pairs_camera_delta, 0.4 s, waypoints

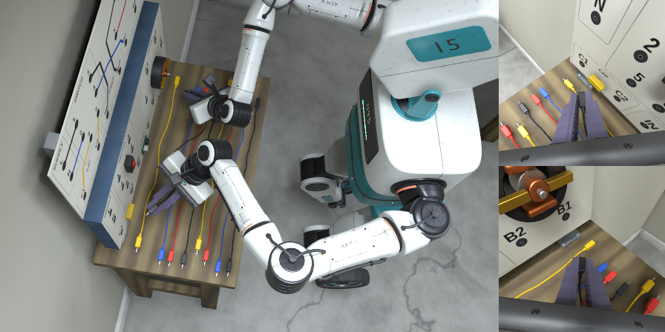R -165 -197 1547, -52 -28 81, 81 -46 36, 12. L -233 102 1376, -61 51 61, -65 -76 -3, 12. Camera 1464, 7 -35 -93

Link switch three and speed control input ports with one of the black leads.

R: position x=-15 y=+93 z=-62 rotation rx=+0.8 ry=-10.3 rz=-23.7 grip=-6 | L: position x=+8 y=-54 z=-48 rotation rx=+5.1 ry=+4.3 rz=+25.2 grip=-12
